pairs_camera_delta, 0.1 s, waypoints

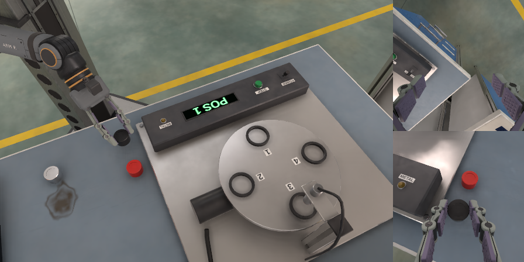R -194 5 724, 50 80 32, -72 60 -35, 37. L 239 -407 762, 4 53 85, 36 -80 48, 106. Camera 664, -4 -53 -85

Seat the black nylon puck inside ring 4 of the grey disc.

R: position x=+41 y=-19 z=-47 rotation rx=+0.1 ry=+0.4 rz=+0.3 grip=-36 | L: position x=+0 y=+0 z=+0 rotation rx=+0.0 ry=+0.0 rz=+0.0
